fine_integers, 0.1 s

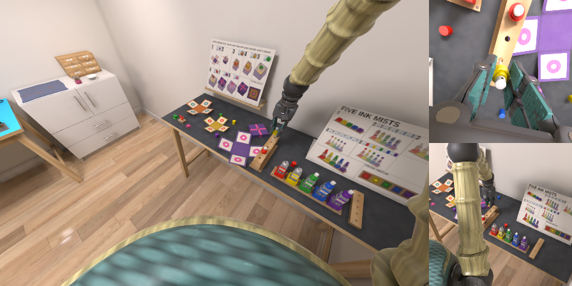R 708 -172 155, 1 0 -100, 45 89 1, 23. Camera 128 16 623, 67 14 -73, 21 -98 0
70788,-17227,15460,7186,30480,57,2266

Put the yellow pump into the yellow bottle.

70125,-17605,17724,5369,30897,34,19
